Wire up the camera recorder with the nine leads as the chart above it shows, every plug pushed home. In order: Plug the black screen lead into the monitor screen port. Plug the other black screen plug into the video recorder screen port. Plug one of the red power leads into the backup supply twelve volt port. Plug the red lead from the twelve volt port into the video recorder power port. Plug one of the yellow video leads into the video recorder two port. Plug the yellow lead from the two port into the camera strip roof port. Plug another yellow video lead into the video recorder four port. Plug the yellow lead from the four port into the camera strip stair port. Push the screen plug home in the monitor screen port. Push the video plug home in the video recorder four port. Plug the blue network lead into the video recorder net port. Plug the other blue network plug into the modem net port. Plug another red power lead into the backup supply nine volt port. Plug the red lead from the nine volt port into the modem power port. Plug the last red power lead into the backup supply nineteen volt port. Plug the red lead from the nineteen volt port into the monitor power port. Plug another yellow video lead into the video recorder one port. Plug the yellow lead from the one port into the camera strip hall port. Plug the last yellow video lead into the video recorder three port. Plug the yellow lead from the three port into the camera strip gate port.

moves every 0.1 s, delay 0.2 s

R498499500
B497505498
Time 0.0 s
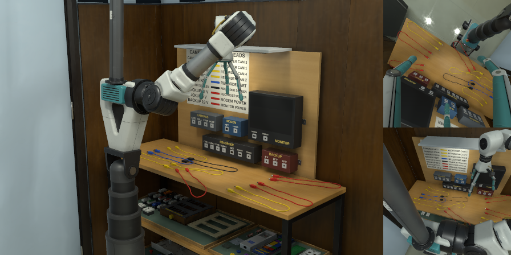C513 R532585754500600500429500570175t500404700i583548700m417548700e536513665

B490516495
B482528491
B477536488
B477535488
B483526491
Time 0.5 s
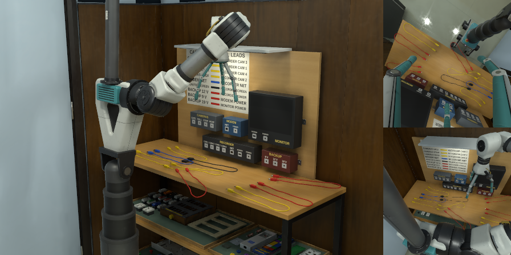C513 R521585753499600500431499572175t500404700i583548700m417548700e522512666

B492511496
hold
hold
hold
hold
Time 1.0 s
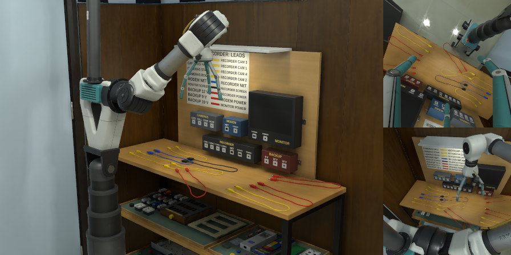C513 R513585754500600500432500573175t500404700i583548700m417548700e514514664

hold
hold
hold
hold
hold
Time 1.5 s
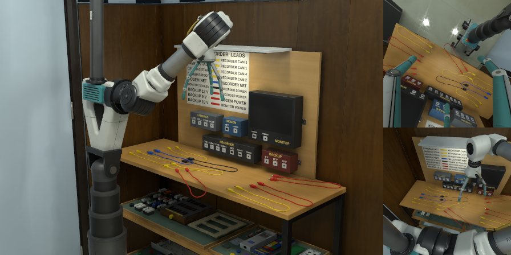C513 R513585754500600500432500573175t500404700i583548700m417548700e514513665

hold
hold
R498500500
R498505501e483489499
R498514501e466480502
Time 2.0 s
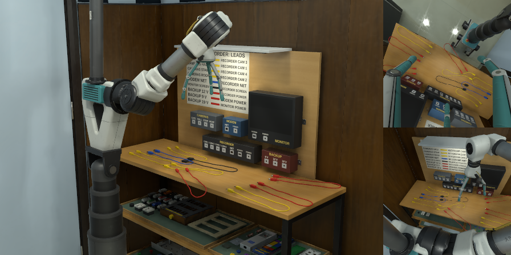C513 R513585754500600500432500573175t500404700i583548700m417548700e514514665

R498521501e455479505
R498522500500500500500e456487507
R499518500e463495506
R499510499e476499502
hold
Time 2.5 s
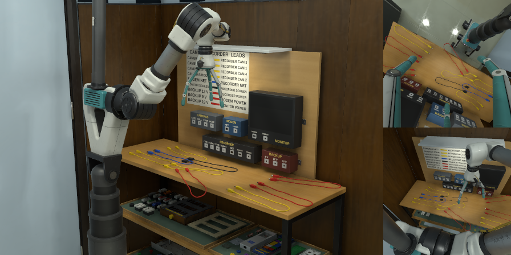C513 R513594754499600499432500573175t500404700i583548700m417548700e497506668

hold
hold
hold
hold
Rt500506500i495497500m505497500
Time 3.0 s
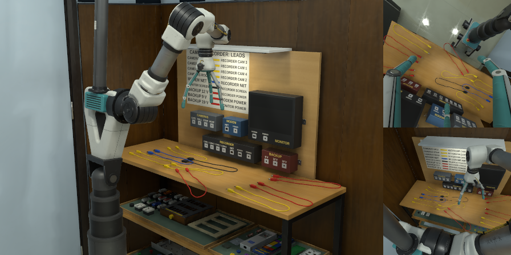C513 R513595754499600500432500573175t500404700i583548700m417548700e494506668

Rt500509501i491495502m509495502
Rt500529506i475486506m525486506
Rt500529505i475486505m525486505
Rt500529504i475485504m525485504
Rt500529500i475485501m525485501
Rt500529499i475485500m525485500
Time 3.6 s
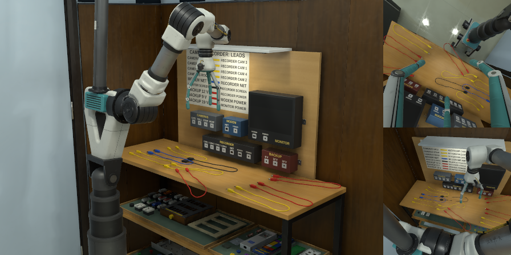C513 R513595754499600500432500573116t500436705i556533705m444533705e494506668

Rt500529497i475486498m525486498
Rt500522495i481490496m519490496
Rt500514496i487493496m513493496
Rt500506497i492495495m508495495
Rt500502499i496497497m504497497
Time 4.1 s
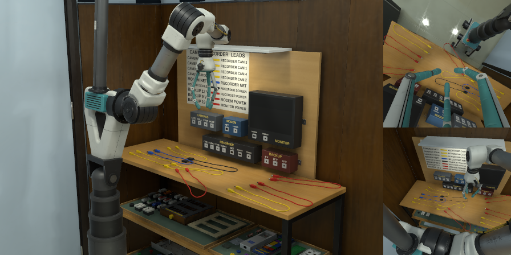C513 R513595754499600500432500573030t500481701i519511703m481511703e494506668

hold
hold
hold
R497498500
R496497501
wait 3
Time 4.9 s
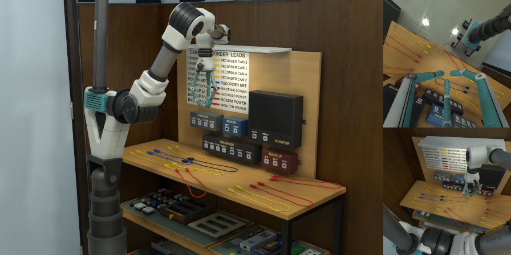C513 R513595754499600500432500573018t500484700i514508699m486508699e493506668

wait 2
R500499499501500499500
R503499496
R507498492502500498500
R511497489503500498500
R516496486504500497500e500510476
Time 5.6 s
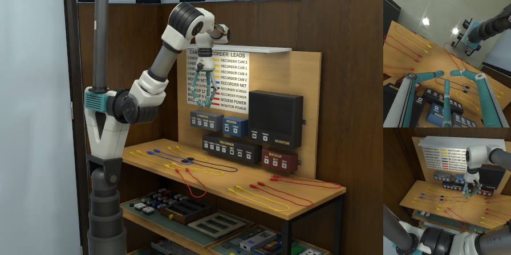C513 R513594753500600501432500573018t500484700i514508699m486508699e493506666

R520497482505500497500e499512472
R523497478506500496500e498514467
R524499475507499496500e498518463
R526501473508499496500e498522460
R527504471508498495500e499527458
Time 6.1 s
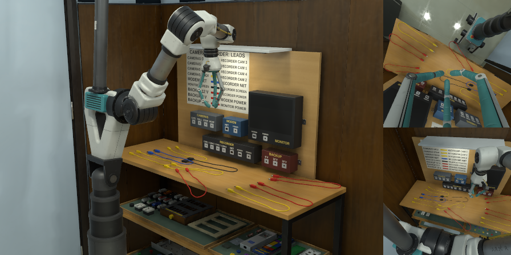C513 R523593746504600508432497573018t500484700i514508699m486508699e493511653

R528507470508497495500e500532457
R527511471508496494500e501537456
R525515472509494495500e503542457
R523520476509493494500
R521524481509491494500
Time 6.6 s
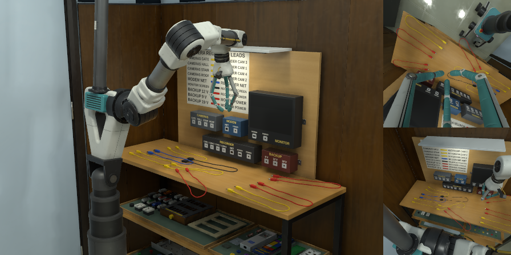C513 R536597734510597522428492569018t500484700i514508699m486508699e492526634

R518529487509490494500e511555467
R515532496509488494500e514559472
R511534504508485493500e518561478
R508535514508483492500e521561485
R503535523508481491500e524561493
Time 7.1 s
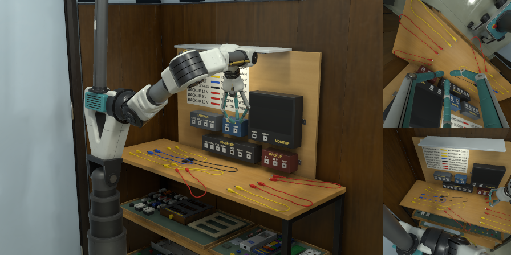C513 R545609729513591539417489555018t500484700i514508699m486508699e497550620

R499534533507479490500e527559499
R494532541507477488500e529554508
R490528548506476486500e531548515
R485524554506474485500e533542522
R480519558505473484500e533535528
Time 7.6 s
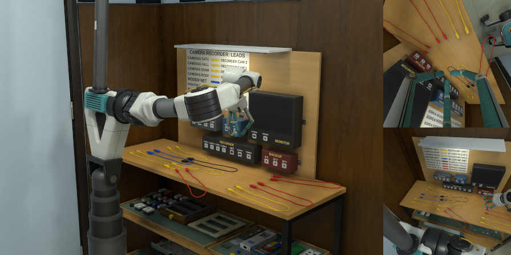C513 R547623740512585552404495529018t500484700i514508699m486508699e507571620

R476515560505472483500e534529532
R472512560504472481500
R470508558504472479500e531516539
R468505556503473478500e529503540
R467502553503472477500e526493541
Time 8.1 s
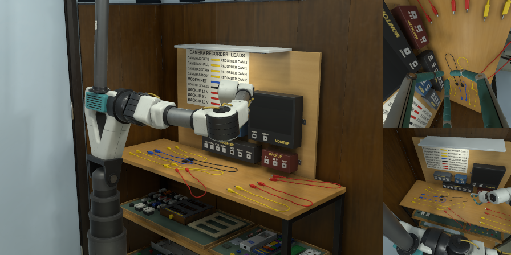C513 R538631766507578562403519488018t500484700i514508699m486508699e524588634

R464501551502472476500e525489542
R466501545501474477500e521487541
R468501538501476478500e517485538
R470500533500477479500e515483533
R473501528500479479500e512482530
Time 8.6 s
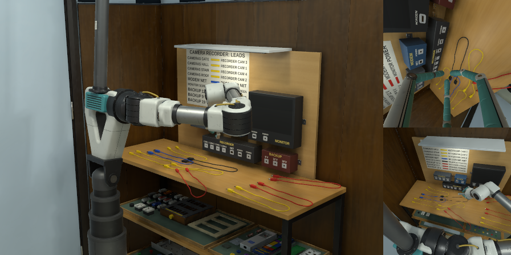C513 R523633791506573568430552450018t500484700i514508699m486508699e538586657

R477500524500481480500e508480529
R480500519500483482500e505481524
R482500515499485484500e504481520
R485501512499487485500e503485517
R488501510499489487500e502486514
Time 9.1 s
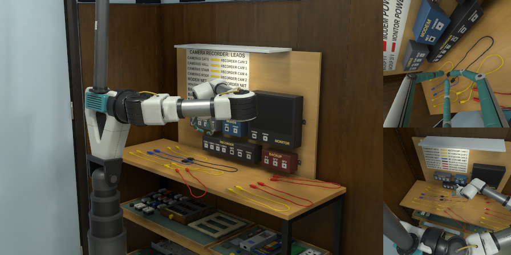C513 R513634802506571570467568434018t500484700i514508699m486508699e542576671

R490500508499491490500e501487511
R492500506499493492500e500489508
R495499504500495495500
R496499502500498497500
hold
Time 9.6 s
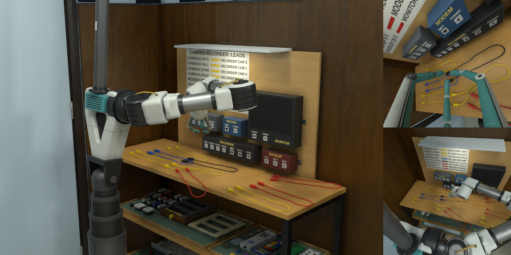C513 R509635806508571570489570430018t500484700i514508699m486508699e542571678

hold
hold
hold
R498500504500496500500t500502499i497499499m503499499
R498502508500492500500t500510497i488493496m512493496
R499510511500486500500t500503499i496498499m504498499
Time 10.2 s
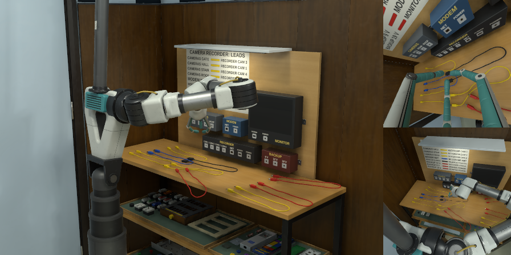C513 R508635806508571570491571430018t500484700i514508699m487508699e542570678

R500518511500482500500t500510497i488493496m512493496
R500523510500479500500t500495502i506504503m494504503
R500523509501478500500t500495502
R500521508501477500500i506504502m494504502
R500521508501477500500
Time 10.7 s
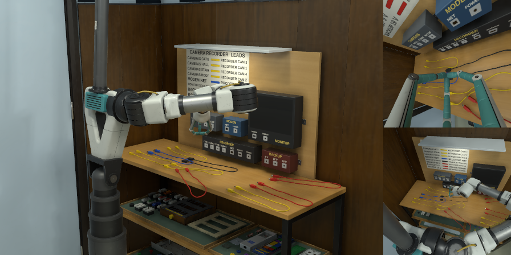C513 R507641811491571569509570429006t500490698i508504698m492504698e543577678

R500520508501477500500
R499520509501477500500
R499519509501477499500
R498520509501477499500e501526519
R498521509501477500500e501523523
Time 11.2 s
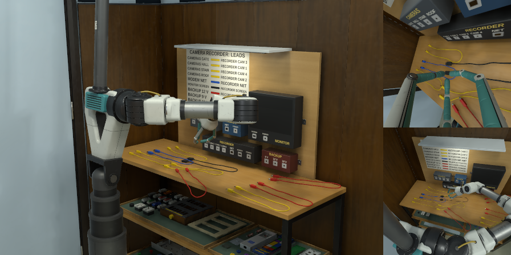C513 R507650814470571563530570435014t500487699i512507699m489507699e544587681

R497521509501477500500
R496523510501477500500
R495524510501478500500
R492525510500482499500
R491524509500487499500
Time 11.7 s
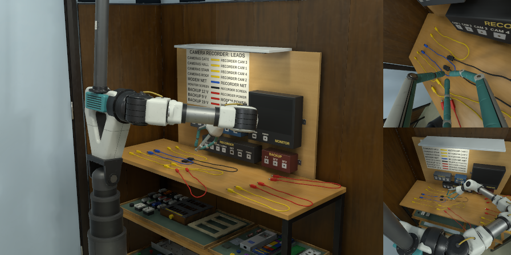C513 R505661817447571548552571452014t500487699i512507699m488507699e545599696

R492519507500493499500
R494513504
R496506502
R498502501
hold
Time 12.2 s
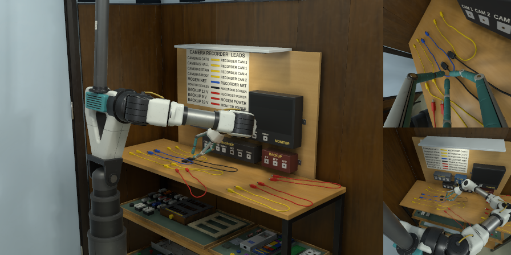C513 R502670820441571539559571461014t500487699i512507699m488507699e543604703

hold
hold
R490504505500502500500
R483509511500504500500
R477514514500505500500
R479516514500504500500
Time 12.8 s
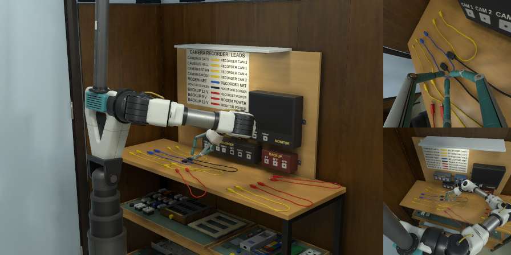C513 R499672821442571540558571460014t500487699i512507699m488507699e543605704

R483516511500503500500
R489514507
R494509504
hold
R498502500i501502501
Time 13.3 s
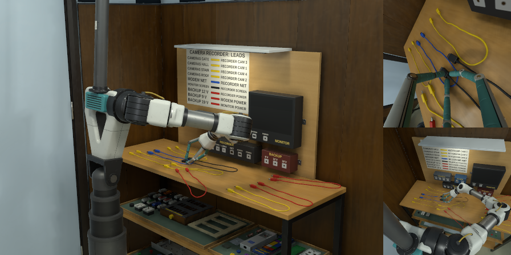C513 R493678826443571543556571457012t500487699i511505699m489505699e542609708

Rm499503501
Ri502504501
Ri502504502m499504502
Ri495499501m505499501
Ri488496497m512496497
hold
Ri493500498m507500498
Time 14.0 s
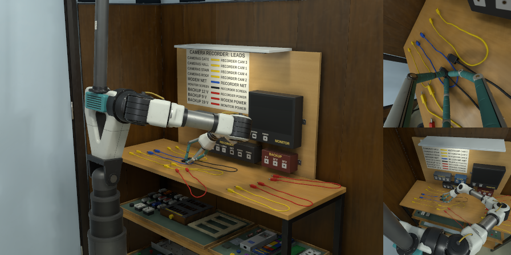C513 R493679826444571543556571457007t500487699i508502699m492502699e542609708

Ri494502498m507502498
Ri494502499m506502499
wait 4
R499491499
R500480498500501500500e503488495
R503467496500505500500
R505460492500511500500
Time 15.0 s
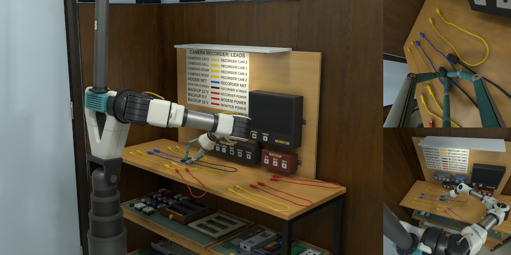C513 R493679826443571542556571457007t500487699i508503699m492503699e542609708

R508458487500516500500
R512459483500520500500
R514462480500522500500
R515467479500522500500
R516471479500522500500
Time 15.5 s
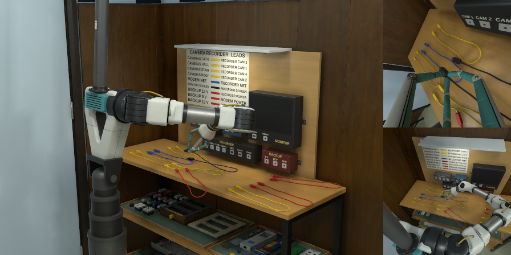C513 R498661822454571554546571446008t500486699i507504699m492504699e545595694

R516475480500522500500e497472465
R517478480500522500500e496471466
R517480479500523500500e494473469
R517483479499523500500
R518483480499523500500
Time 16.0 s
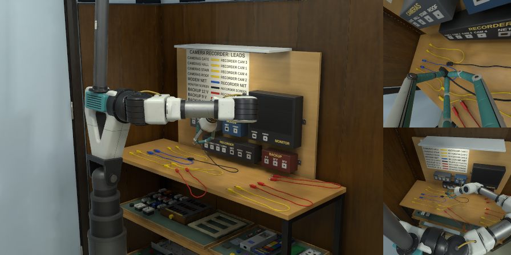C513 R506650814473570566528571435008t500486699i507504699m492504699e544584681

R518486480499523500500
R519487480499523500500
R519488480499523500500
R520488481500523500500
R521489481500523500500
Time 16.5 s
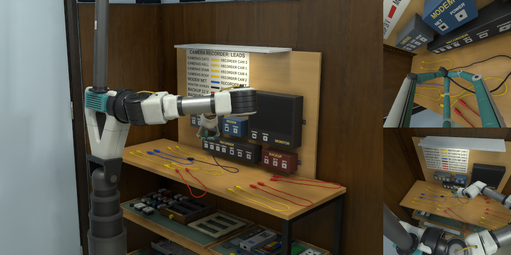C513 R517644805497571571503571430008t500487699i507504699m492504699e542575670

R522491481500523500500
R524492481499523500500e496495491
R525493482499523500500e497494494
R527493482499523500500
R530495482500523500500
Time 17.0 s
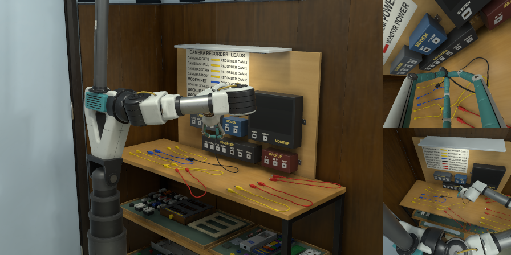C513 R528640796521570568478571433008t500487699i507504699m492504699e539574664

R535496484500524499500
R538497486499523499500
R541499492499519499500
R541501498499514500500e501499504
R536502504e501499503
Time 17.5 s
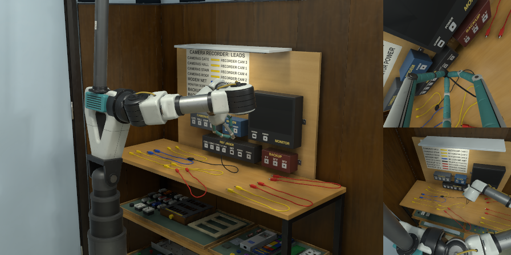C513 R547638788545571554455571446008t500487699i508504699m492504699e539572665

R528501509
R518500509500501499500
R510500507
R505499504
R501499503
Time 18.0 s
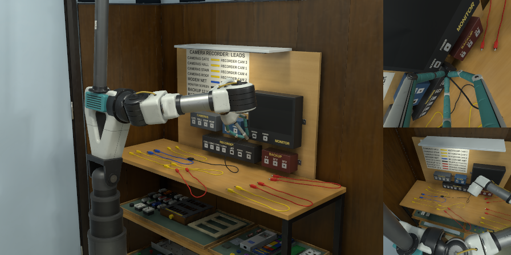C513 R560639789549571550449570450008t500487699i507504699m492504699e540572667

hold
hold
hold
hold
R498498501500501499500
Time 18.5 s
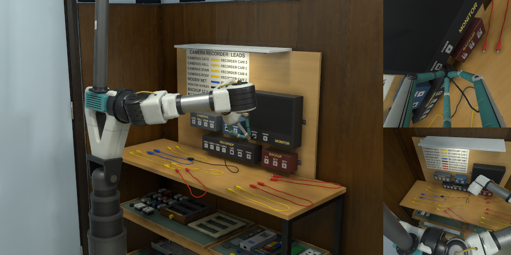C513 R562639790550571550450570450008t500487699i507504699m492504699e540572668

R499498503500501498500
R501498506
R505498508500501499500
R509496510500502500500
R511494512501502501500
R513493513
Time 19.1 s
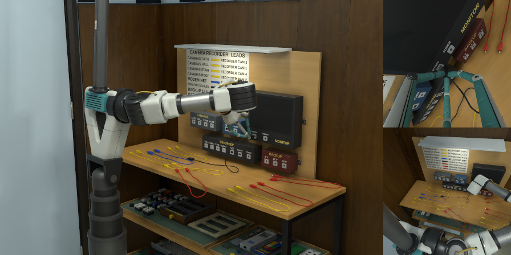C513 R563639792552570549450571450008t500487699i507504699m492504699e541571671

R514494513i494492498m506493498
R512495511i495488497m506489497
R509496509i494490498m506491498
Ri496493499m504493499
hold
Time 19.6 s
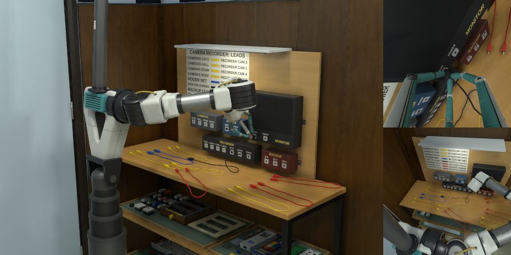C513 R566637795551572548448570451018t500487699i508514700m493514700e542571674

hold
hold
R503502503i501493499m498494499
R500504501i502491499m497492499
R497504498i502490499m497491499e499502493
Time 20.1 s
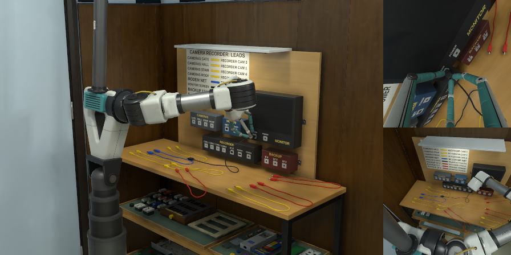C513 R566637795551572548448570451022t500486699i508518700m493517700e542571674

R493501495i502489500m496490500e498501491
R486495491i504488500m495489500e497500488
R478491486501498499500i503489499m496491500e495499483
R468489483500492500500i501498500m499499501
R461491483500485500500i499504501m502504501
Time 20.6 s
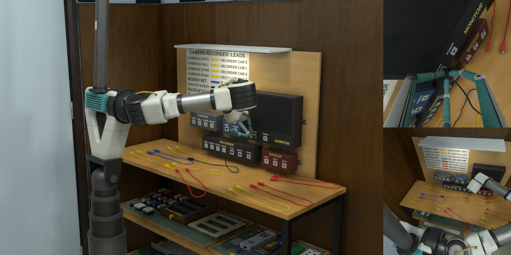C513 R563637793552570549449571452014t500486699i513502699m486503699e541571671

R459496486500480500500
R460500490500477500500i499503500
R463504495500476500500
R466506499500476500500
R468508502500476500500
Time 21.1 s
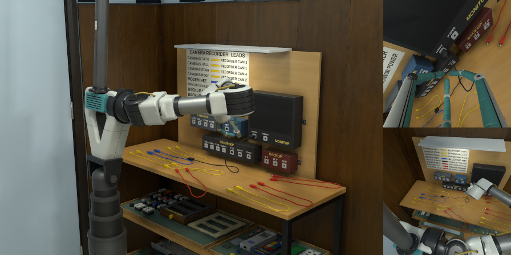C513 R547635788538570560463571441014t500487699i512506699m488507700e538573659

R470509504500476500500
R472510507500476500500e497508492
R474511509500476500500e499506496
R476511512500476500500
R478512514500476500500
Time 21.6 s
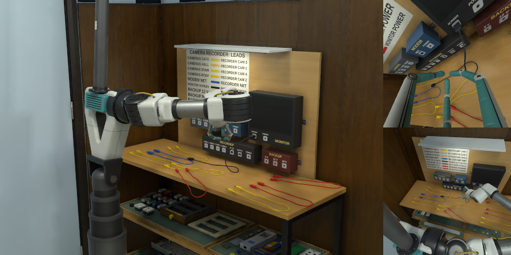C513 R531640790511571570490571430014t500486699i512506699m488507700e535578653

R479513516501476500500
R480513518501476500500
R482514520501476500500
R483514522500476500500
R485515524500476500500
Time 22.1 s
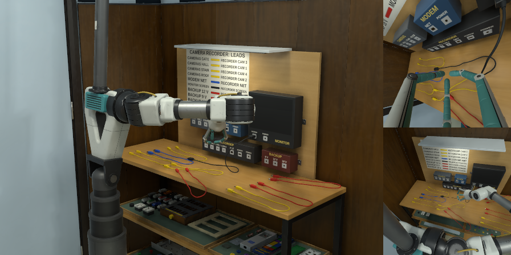C513 R520647797486571569515571431014t500487699i512506699m488507700e539581660

R486516526501476500500
R487517528501476500500
R488518530501476500500
R490519533500476499500e508519551
R491520535501477499500e505520555
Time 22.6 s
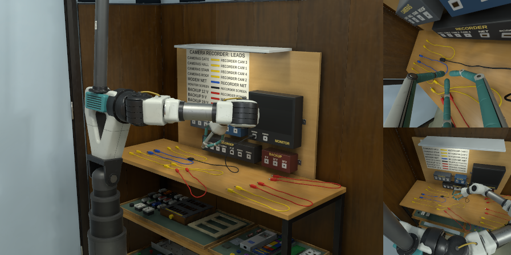C513 R514654807463571560537571440014t500487699i512506699m488507700e543587673

R492522538501479499500e502520558
R492524538501482500500e499520557
R493524534500488500500e496519547
R493522527
R494516517
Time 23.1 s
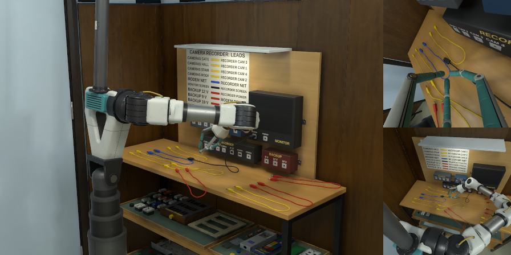C513 R510664822445570546554571455014t500487699i512506699m488507700e545596698

R495511509
R497506504
hold
hold
hold
